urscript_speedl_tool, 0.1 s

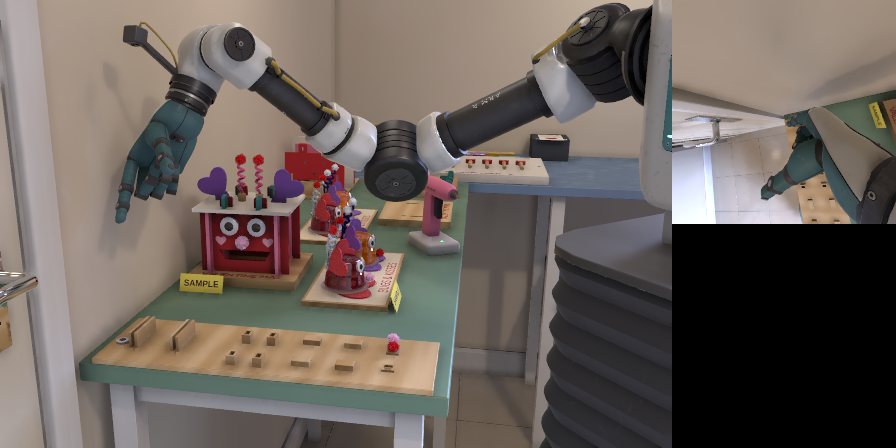R -248 209 910, 5 57 -82, -66 64 40, 71, tips 15 -12 123, 16 105 124, 6 43 74, -10 40 66, -21 39 59. Base. Camera 434, 0 27 96, 100 0 0

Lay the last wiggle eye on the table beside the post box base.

speedl(in_tool([-0.123, 0.115, 0.136, -0.15, -1.07, -0.73]), a=5)
rq_move(66)
set_thumb([0.000, 0.000, 0.000])
set_index([0.000, 0.000, 0.000])
set_middle([0.000, 0.000, 0.000])
set_ring([0.000, 0.000, 0.000])
set_little([0.000, 0.000, 0.000])
set_base([0.000, 0.000, 0.00])
